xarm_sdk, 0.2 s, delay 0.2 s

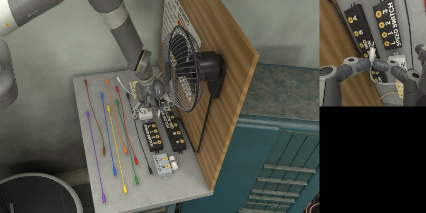R 659 -65 136, 31 -6 -95, -83 48 -30, 3, tips 0 -16 158, 30 95 176, 0 11 160, -30 95 176. Base. Camera 222 -960 1211, 30 61 -73, 93 -37 7
arm.set_servo_cartesian([658.7, -64.7, 135.6, -162.5, 5.7, -118.1])
arm.set_gripper_position(16)
arm.move_thumb(0.0, -15.6, 158.4)
arm.move_index(30.3, 94.9, 176.1)
arm.move_middle(0.0, 10.6, 160.5)
arm.move_ring(-30.3, 94.6, 176.5)
base.move(0.0, 0.0, 0.0)

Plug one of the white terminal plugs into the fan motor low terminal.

arm.set_servo_cartesian([716.7, -45.4, 139.0, -164.2, 30.8, -131.8])
arm.set_gripper_position(0)
arm.move_thumb(0.0, -1.1, 148.8)
arm.move_index(30.3, 95.4, 175.7)
arm.move_middle(0.0, -12.3, 144.4)
arm.move_ring(-30.3, 94.7, 176.3)
